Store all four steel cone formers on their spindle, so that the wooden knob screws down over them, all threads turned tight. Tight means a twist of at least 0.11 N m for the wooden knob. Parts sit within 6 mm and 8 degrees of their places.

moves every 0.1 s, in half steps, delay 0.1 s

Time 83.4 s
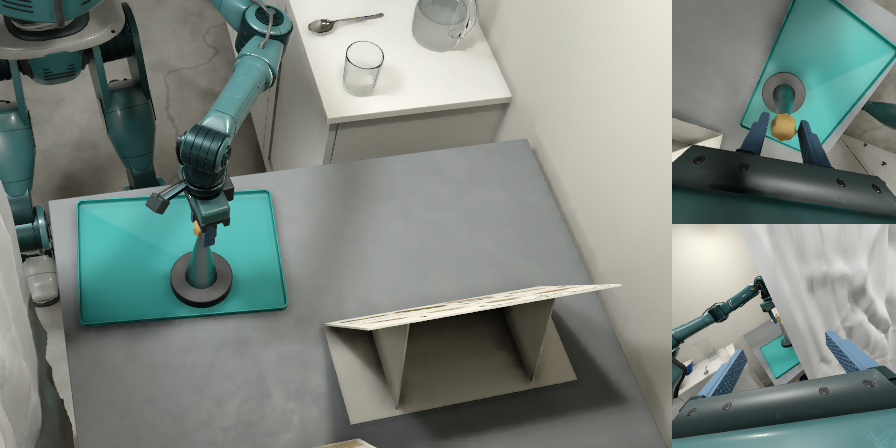C555 R360810489597507476475517405110e299853560 L484842475500600500450500587041e504798547

L500500500500396500500
L500500500500396500500
L500500500500396500500
L500500500500396500500
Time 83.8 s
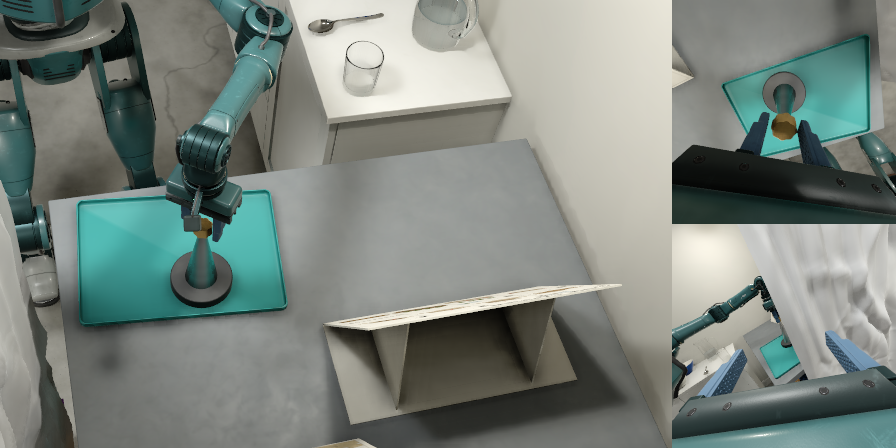C555 R360810489597507476475517405110e299853560 L484842475500600500404500527041e504799546

L500500500500396500500
L500500500500396500500
L500500500500396500500
L500500500500396500500
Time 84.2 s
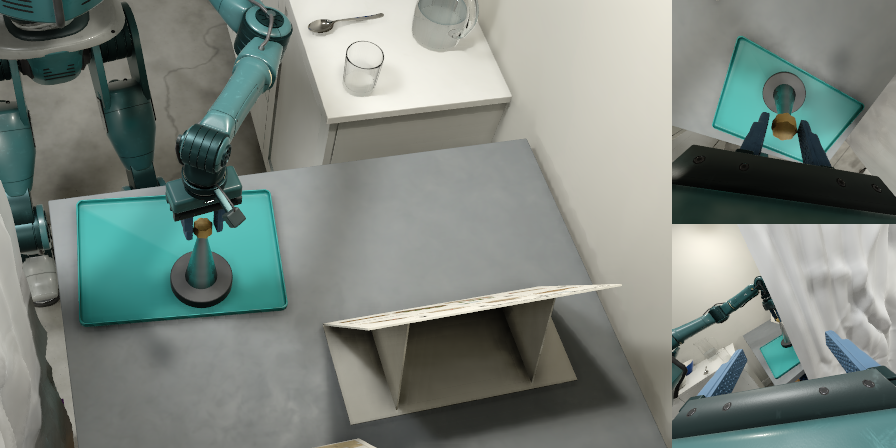C555 R360810489597507476475517405110e299853560 L484842475500600500412500452041e504799546

L500500500500396500500
L500500500500396500500
L500500500500406500500e497512500
L500500500500422500500
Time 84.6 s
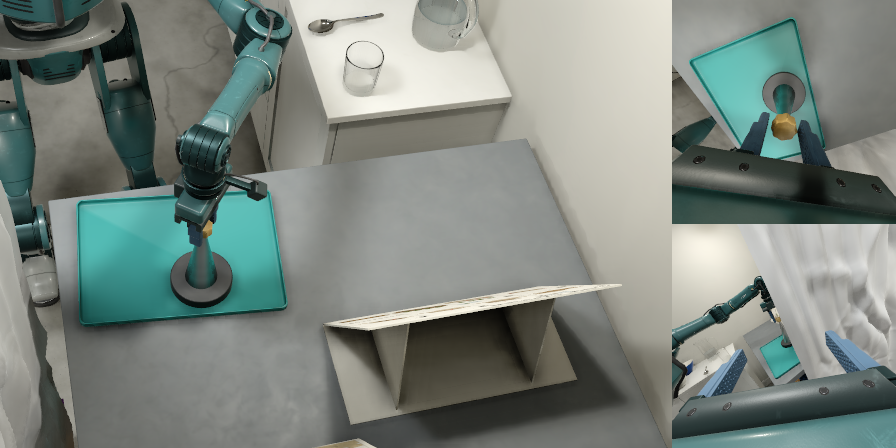C555 R360810489597507476475517405110e299853560 L484842475500600500470500405041e504800546

L500502500500448500500
hold
L500500500500496500500
hold
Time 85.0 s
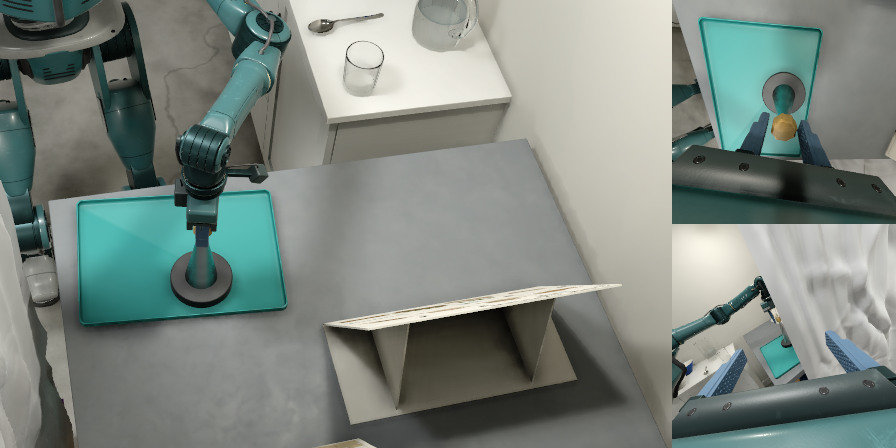C555 R360810489597507476475517405110e299853560 L484842475500600500501500400041e504802546

L500498500500500500479
hold
L500500500
hold
hold
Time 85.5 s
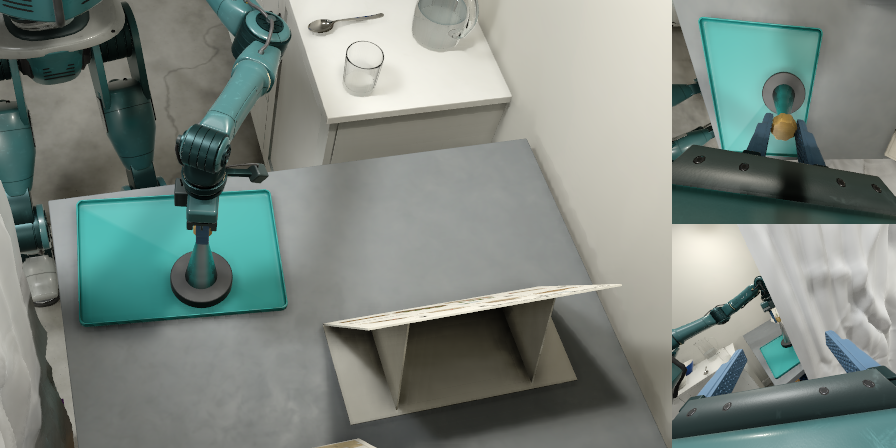C555 R360810489597507476475517405110e299853560 L484842475500600500501500400031e504802546

hold
L500500500500514500500
L500500500500538500500
L500500500500566500500
L498500501500592500500
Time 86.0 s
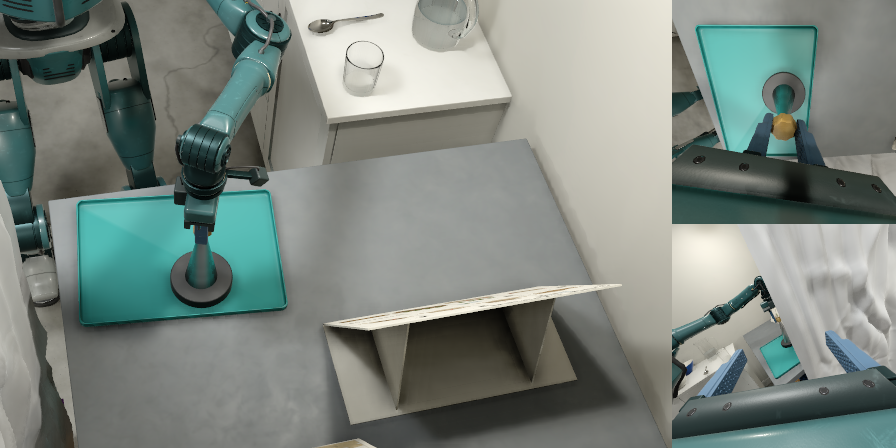C555 R360810489597507476475517405110e299853560 L484842475500600500488500401031e504801546

L498500501500604500500
L500502500500606500500
L500500500500608500500
L498500501500608500500
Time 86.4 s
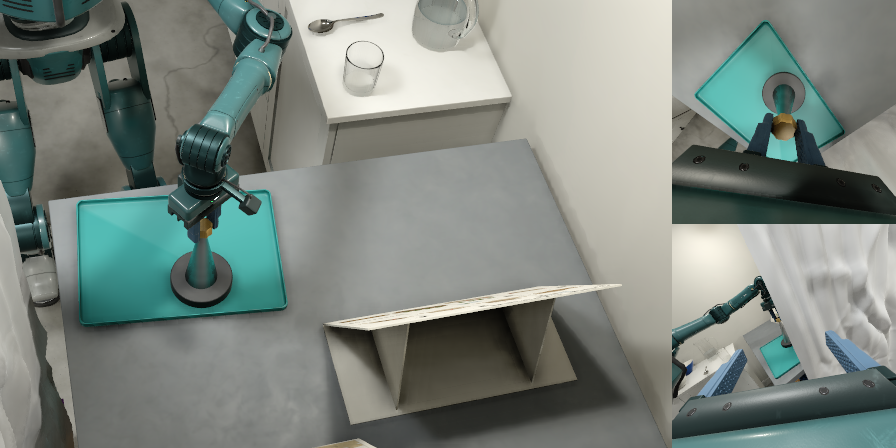C555 R360810489597507476475517405110e299853560 L484842475500600500425500434031e504800546

L498500501500608500500
L500500500500608500500
L501500502500610500500
L501500502500608500500
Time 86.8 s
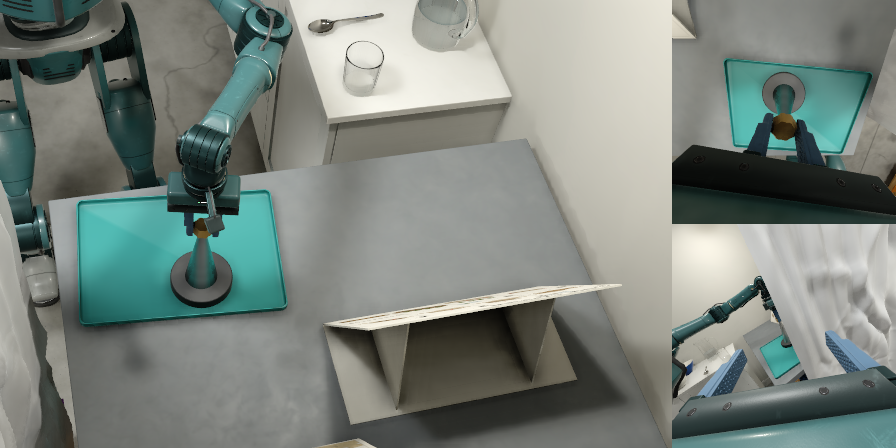C555 R360810489597507476475517405110e299853560 L484842475500600500400500508031e504799546

L500500500500608500500
L500500500499608498500
L501500502499608498500
L501500502500608500500
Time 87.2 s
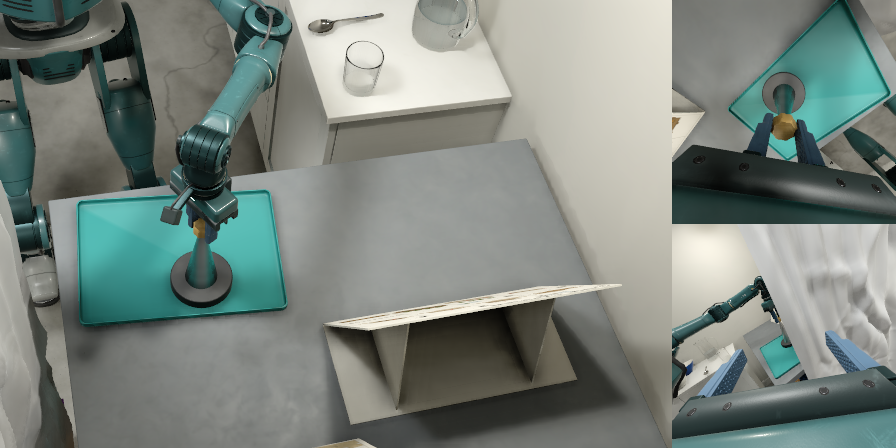C555 R360810489597507476475517405110e299853560 L484842475500600500437500578031e504798546

L501500502500608500500
L500500500499608498500
L500500500499602498500
L500500500500592500500
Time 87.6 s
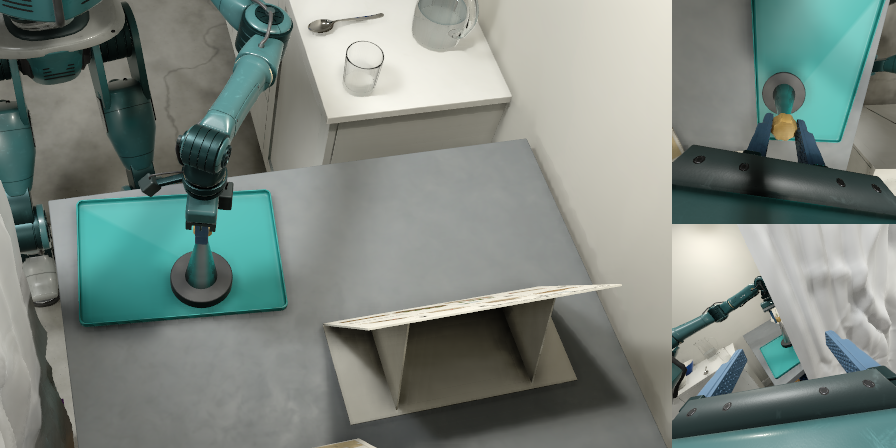C555 R360810489597507476475517405110e299853560 L484842475500600500512500599031e504798547

L500500500500578500500
L500500500500566500500
L500500500500554500500
L500500500500546500500
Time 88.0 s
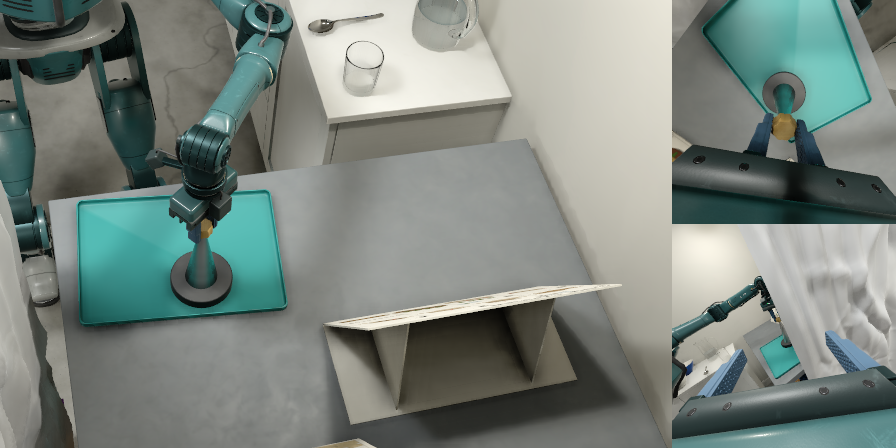C555 R360810489597507476475517405110e299853560 L484842475500600500565500576031e504797547

L500500500500540500500
L500500500500534500500
L500500500500524500500
hold
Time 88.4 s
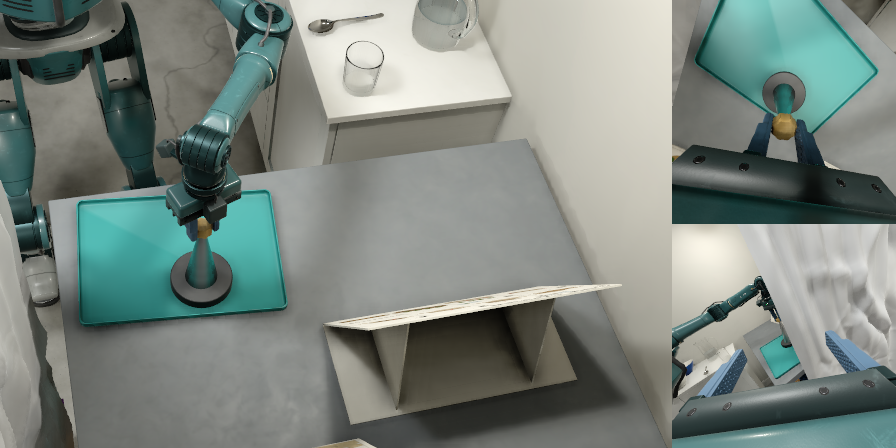C555 R360810489597507476475517405110e299853560 L484842475500600500584500554030e504797547

hold
L500500500500502500520
hold
hold
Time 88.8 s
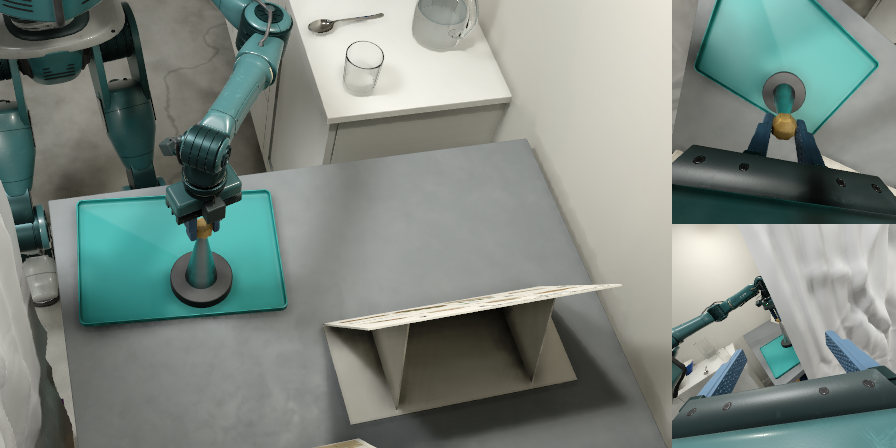C555 R360810489597507476475517405110e299853560 L484842475500600500586500551031e504797547

hold
hold
hold
L500498500
L500486500
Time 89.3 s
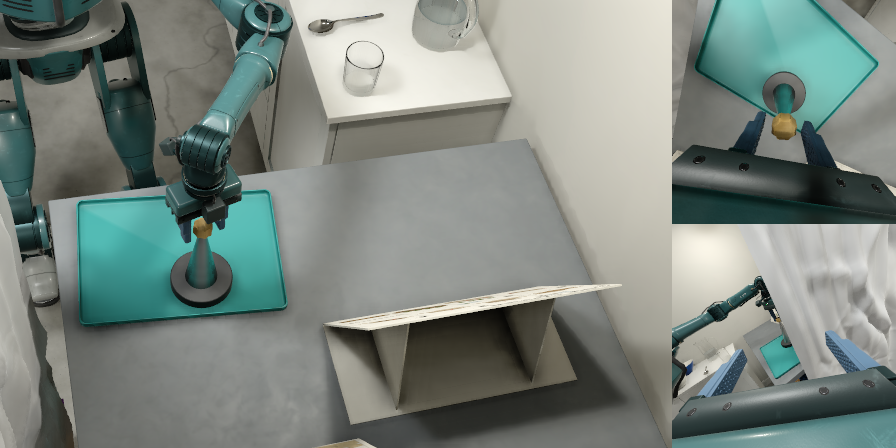C555 R360810489597507476475517405110e299853560 L484842475500600500587500550050e504797547

L500468503
L498448507494500500500
L498434513490500498500
L495442528482500497500
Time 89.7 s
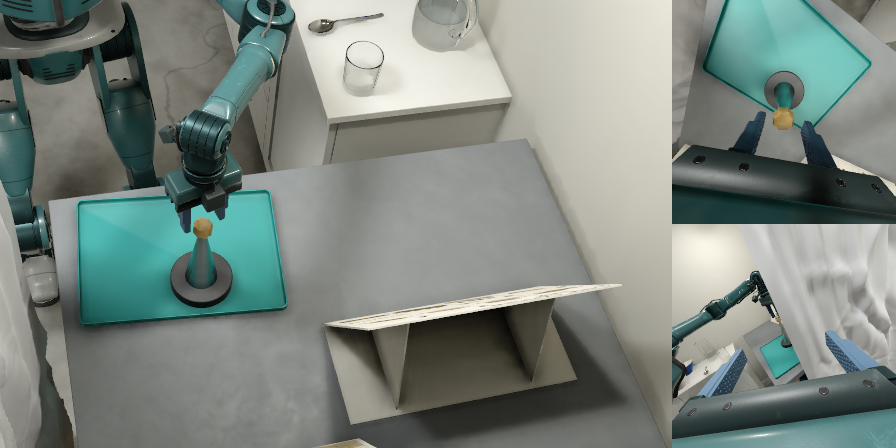C555 R360810489597507476475517405110e299853560 L484834476500600498587501550050e505794547

L493458541475500495500
L493470548469500495500
L492474549469500495500
L492478549469500495500
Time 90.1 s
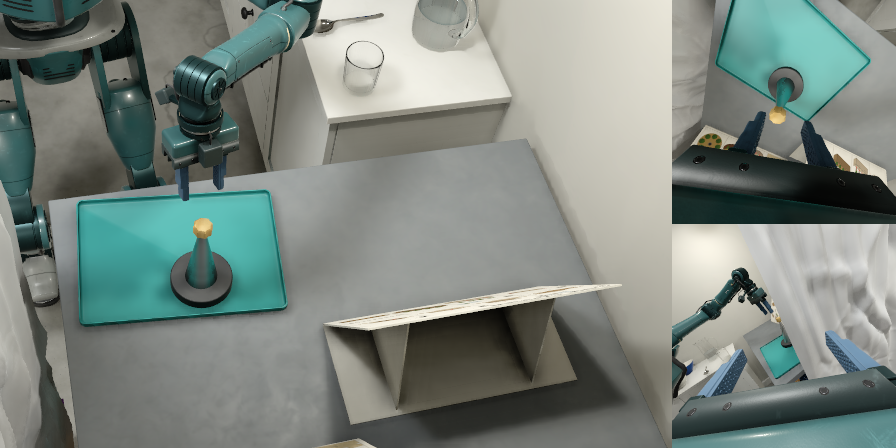C555 R360810489597507476475517405110e299853560 L483825484504597478587507549050e516791557

L492478543472500495500
L493482535479500497500
L494488524486500499500
L496496511
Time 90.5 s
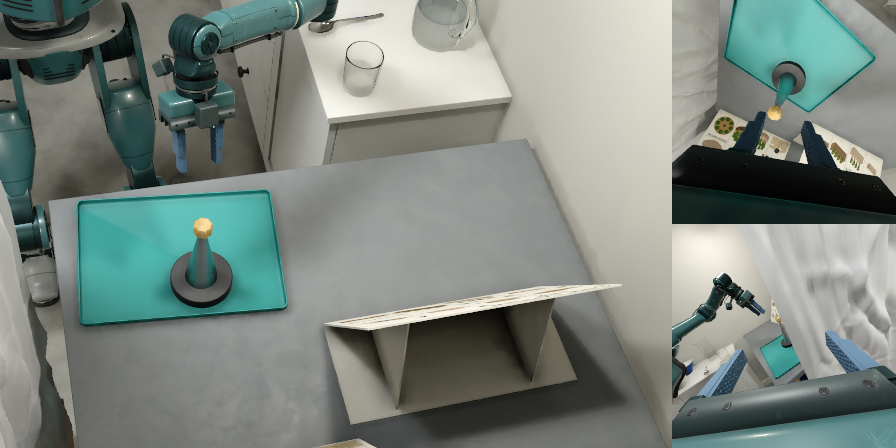C555 R360810489597507476475517405110e299853560 L481821493507591460587514547050e525792568

hold
hold
hold
hold
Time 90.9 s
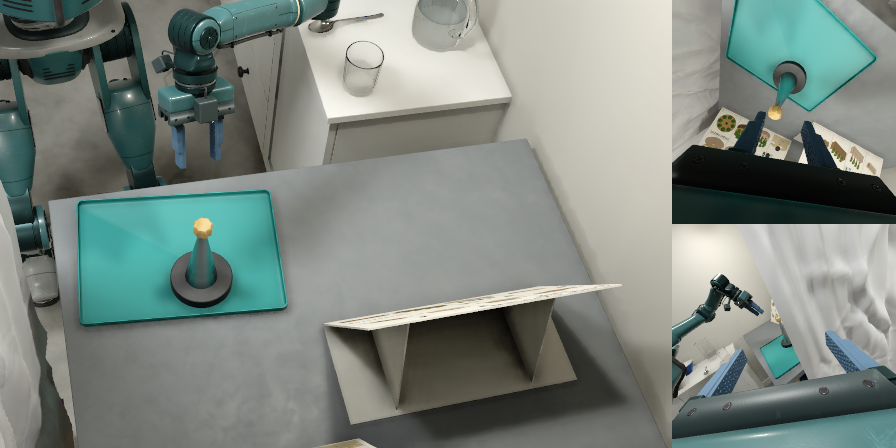C555 R360810489597507476475517405110e299853560 L481821494507591459587515547050e526792570

hold
hold
hold
hold
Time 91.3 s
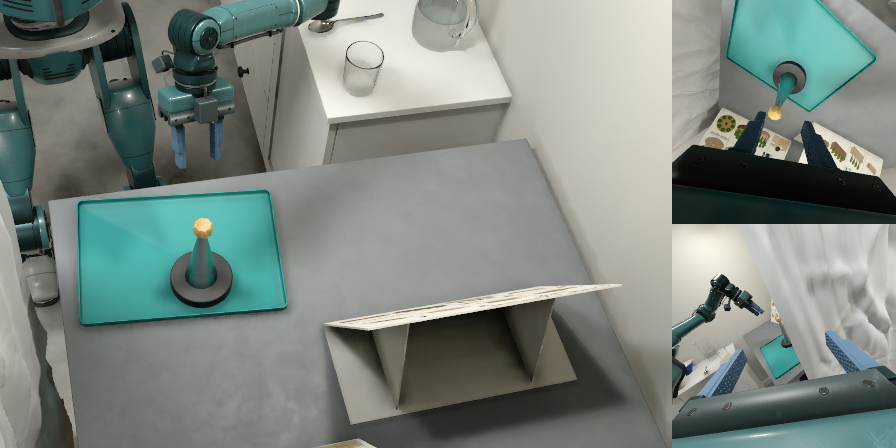C555 R360810489597507476475517405110e299853560 L481821494507591459587515547050e526792570

hold
hold
